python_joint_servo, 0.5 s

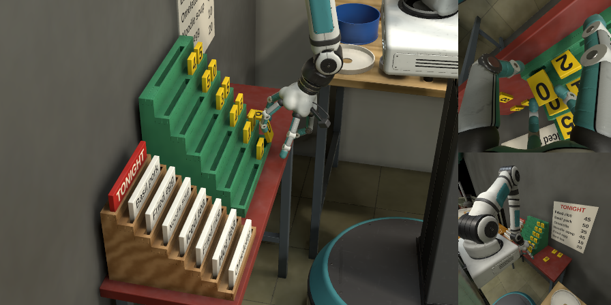R joints -24 50 142 20 -38 10, 409 98 78, 46 -3 -89, 88 -8 46, 66, tips 0 -38 145, 98 -32 141, 27 33 146, -26 33 146, -99 -32 140. Torso joints 779. Base. Camera 286 1773 1191, 12 -81 -58, -99 -14 -1
arm.servo_j([-0.417, 0.866, 2.471, 0.348, -0.661, 0.178])
arm.gripper.move(0.066)
arm.move_thumb(0.000, -0.038, 0.145)
arm.move_index(0.098, -0.032, 0.141)
arm.move_middle(0.027, 0.033, 0.146)
arm.move_ring(-0.026, 0.033, 0.146)
arm.move_little(-0.099, -0.032, 0.140)
torso.move(0.779)
base.move(0.000, 0.000, 0.000)

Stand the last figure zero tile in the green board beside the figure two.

arm.servo_j([-0.430, 0.882, 2.463, 0.361, -0.682, 0.196])
arm.gripper.move(0.063)
arm.move_thumb(0.000, -0.039, 0.145)
arm.move_middle(0.024, 0.032, 0.146)
arm.move_ring(-0.024, 0.032, 0.145)
arm.move_little(-0.097, -0.032, 0.141)
